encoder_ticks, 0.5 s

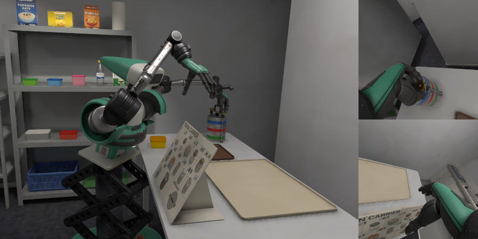R joints 130 37 -57 97 81 -115 55, 494 -136 1170, 0 0 -100, 100 0 0, 96, tips 15 -12 123, 21 106 124, 4 106 125, -13 107 122, -28 104 102. L joints 59 116 -38 99 74 -81 72, 392 662 963, 0 1 -100, -21 -98 -1, 28, tips 15 -26 125, 24 -68 126, 7 -70 125, -10 -40 66, -21 -39 59. Torso joints 126. Base. Camera 866 -1206 1312, -38 90 -21, 92 39 3
3523,2473,1398,3155,2968,739,2670,96,15,-12,123,21,106,124,4,106,125,-13,107,122,-28,104,102,2716,3365,1617,3170,2895,1122,2867,28,15,-26,125,24,-68,126,7,-70,125,-10,-40,66,-21,-39,59,126,0,0,2048

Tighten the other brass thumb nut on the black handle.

3523,2473,1398,3155,2968,739,2671,96,15,-12,123,21,106,124,4,106,125,-13,107,122,-28,104,102,2717,3365,1616,3169,2895,1123,2866,4,18,-53,116,22,-52,121,6,-55,121,-10,-40,63,-21,-39,56,126,0,0,2048
